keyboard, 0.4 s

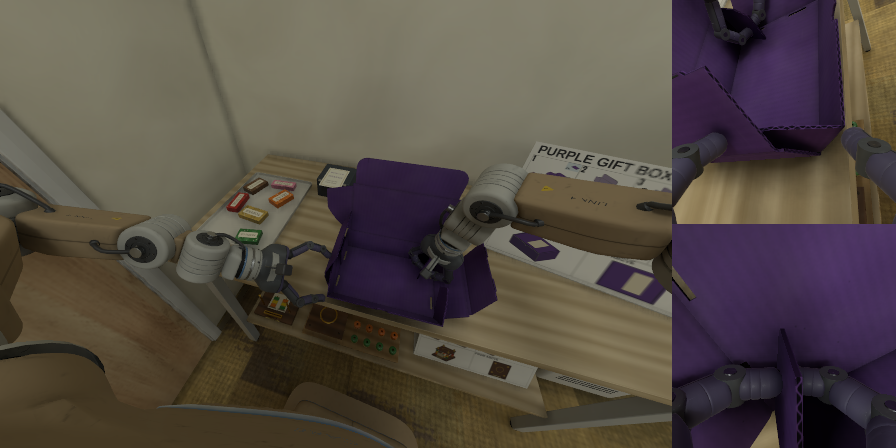R 229 505 329, -3 98 20, -70 -17 69, 0, tips 0 -9 126, 0 6 130. L -29 433 269, 80 56 20, -14 49 -86, 77, tips 0 47 146, 0 -47 146. Base. Head 19 45. Camera 520, 0 71 70, 100 0 0

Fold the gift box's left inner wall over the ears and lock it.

R> a1 f14 s2 e2 L> d28 r1 w31 i2 e5 j1 x1 index 0 1 0
